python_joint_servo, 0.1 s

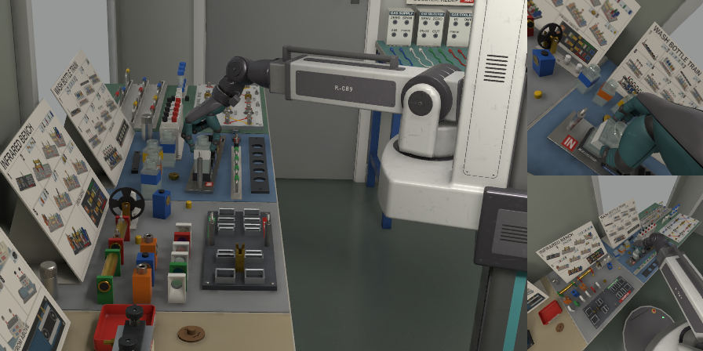R joints 16 86 30 19 -57 -36, 635 -104 100, -4 -2 -100, 97 23 -4, 35, tips 16 20 122, 24 69 123, 6 69 123, -8 29 64, -17 31 56. Torso joints 640. Base. Camera -21 1790 849, 23 -90 -38, -96 -26 3
arm.servo_j([0.281, 1.503, 0.030, 0.332, -0.987, -0.626])
arm.gripper.move(0.035)
arm.move_thumb(0.016, 0.020, 0.122)
arm.move_index(0.024, 0.069, 0.123)
arm.move_middle(0.006, 0.069, 0.123)
arm.move_ring(-0.008, 0.029, 0.064)
arm.move_little(-0.017, 0.031, 0.056)
torso.move(0.640)
base.move(0.000, 0.000, 0.000)

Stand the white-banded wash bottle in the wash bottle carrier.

arm.servo_j([0.281, 1.479, 0.031, 0.337, -0.964, -0.635])
arm.gripper.move(0.020)
arm.move_thumb(0.017, 0.044, 0.115)
arm.move_index(0.022, 0.056, 0.120)
arm.move_middle(0.006, 0.057, 0.119)
arm.move_ring(-0.008, 0.029, 0.062)
arm.move_little(-0.017, 0.031, 0.058)
